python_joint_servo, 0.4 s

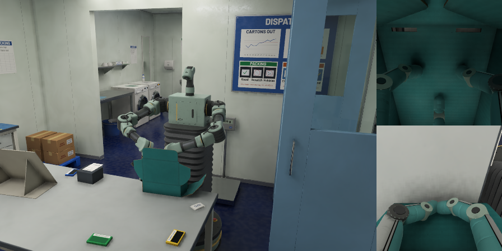R joints 80 22 -104 85 -124 85 65, 524 -104 824, 0 0 -100, -91 42 0, 3, tips 0 -8 144, 5 0 140, -13 7 143. L joints 80 16 -105 84 -123 84 81, 511 55 818, -1 0 -100, 81 59 -1, 55, tips 0 36 147, 31 -18 147, -31 -18 147. Torso joints 399. Base. Camera 1931 635 1619, -91 -31 -26, -32 95 1
right.servo_j([1.390, 0.390, -1.809, 1.482, -2.156, 1.488, 1.138])
right.gripper.move(0.003)
right.move_thumb(0.000, -0.008, 0.144)
right.move_index(0.005, 0.000, 0.140)
right.move_middle(-0.013, 0.007, 0.143)
left.servo_j([1.388, 0.286, -1.835, 1.460, -2.139, 1.469, 1.422])
left.gripper.move(0.055)
left.move_thumb(0.000, 0.036, 0.147)
left.move_index(0.031, -0.018, 0.147)
left.move_middle(-0.031, -0.018, 0.147)
torso.move(0.399)
base.move(0.000, 0.000, 0.000)

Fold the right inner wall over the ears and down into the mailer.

right.servo_j([1.396, 0.392, -1.805, 1.493, -2.152, 1.491, 1.139])
right.gripper.move(0.016)
right.move_thumb(0.000, 0.016, 0.127)
right.move_index(-0.017, -0.009, 0.123)
right.move_middle(0.010, -0.008, 0.125)
left.servo_j([1.415, 0.291, -1.834, 1.491, -2.139, 1.490, 1.437])
left.gripper.move(0.062)
left.move_index(0.029, -0.019, 0.147)
left.move_middle(-0.042, -0.020, 0.149)
